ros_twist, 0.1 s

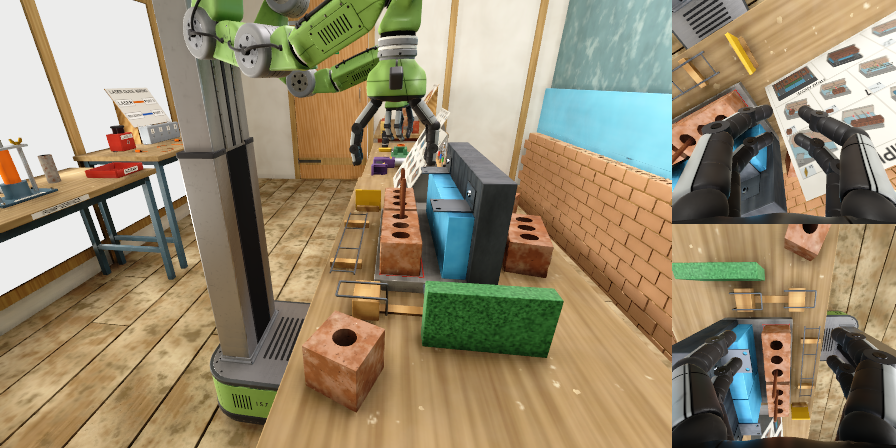R 414 -377 1048, 0 0 -100, -100 -2 0, 106, tips 18 -61 146, 18 61 147, -18 61 147, -18 -61 147. L 436 190 998, 9 8 -99, 47 88 11, 27, tips 18 23 146, 18 -20 146, -18 -20 146, -18 21 146. Base. Camera 411 -947 1167, -16 90 -40, 99 16 -3

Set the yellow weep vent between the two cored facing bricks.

right_twist: {linear: {x: 0.000, y: 0.000, z: 0.000}, angular: {x: 0.00, y: 0.00, z: 0.00}}
right_gripper: {position: 0.107}
right_thumb: {thumb_x: 0.000, thumb_y: 0.000, thumb_z: 0.000}
right_index: {index_x: 0.000, index_y: 0.000, index_z: 0.000}
right_middle: {middle_x: 0.000, middle_y: 0.000, middle_z: 0.000}
right_ring: {ring_x: 0.000, ring_y: 0.000, ring_z: 0.000}
left_twist: {linear: {x: -0.182, y: -0.046, z: -0.138}, angular: {x: -0.08, y: -0.26, z: 0.60}}
left_gripper: {position: 0.024}
left_thumb: {thumb_x: 0.000, thumb_y: -0.017, thumb_z: -0.014}
left_index: {index_x: 0.000, index_y: 0.022, index_z: -0.014}
left_middle: {middle_x: 0.000, middle_y: 0.022, middle_z: -0.014}
left_ring: {ring_x: 0.000, ring_y: -0.026, ring_z: -0.014}
cmd_vel: {linear: {x: 0.000, y: 0.000}, angular: {z: 0.00}}
